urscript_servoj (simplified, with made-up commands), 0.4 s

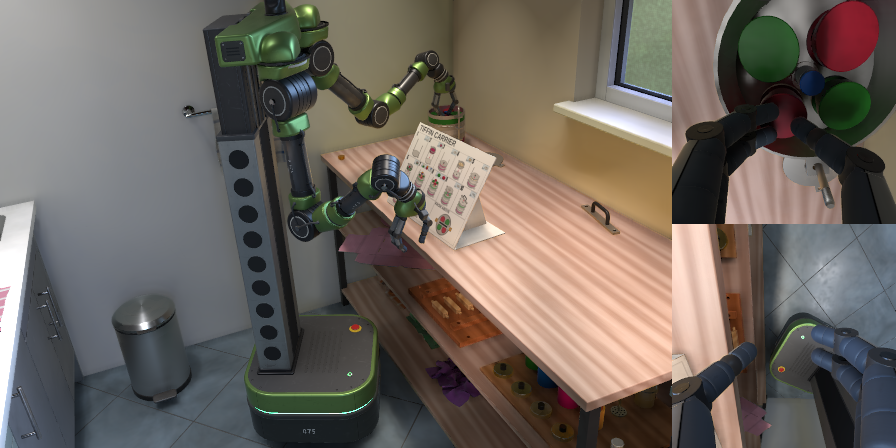R joints 31 -3 135 37 -108 135, 393 -339 902, 0 0 -100, -83 -56 1, 48, tips 0 -33 146, 12 32 146, -12 32 147. L joints 49 39 78 20 -81 152, 536 682 936, 1 1 -100, 95 30 1, 10, tips 0 15 145, 12 -13 146, -12 -13 146. Torso joints 560. Base. Camera 419 -1885 1762, -13 88 -45, 99 10 -9
right: servoj([0.5432, -0.0504, 2.3511, 0.6521, -1.8884, 2.3494])
right: rq_move(158)
right: set_thumb([0.000, -0.033, 0.146])
right: set_index([0.012, 0.032, 0.146])
right: set_middle([-0.012, 0.032, 0.147])
left: servoj([0.8480, 0.6766, 1.3699, 0.3431, -1.4205, 2.6509])
left: rq_move(234)
left: set_thumb([0.000, 0.015, 0.145])
left: set_index([0.012, -0.013, 0.146])
left: set_middle([-0.012, -0.013, 0.146])
set_torso([0.560])
set_base([0.000, 0.000, 0.0000])

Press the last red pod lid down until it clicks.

right: servoj([0.5301, -0.0447, 2.3503, 0.6437, -1.8889, 2.3593])
right: rq_move(157)
right: set_thumb([0.000, -0.034, 0.146])
right: set_index([0.012, 0.032, 0.147])
left: servoj([0.8468, 0.6631, 1.3210, 0.3443, -1.3782, 2.6350])
left: rq_move(236)
left: set_thumb([0.000, 0.012, 0.147])
left: set_index([0.012, -0.013, 0.149])
left: set_middle([-0.012, -0.013, 0.149])
set_torso([0.558])
set_base([0.000, 0.000, -0.0003])
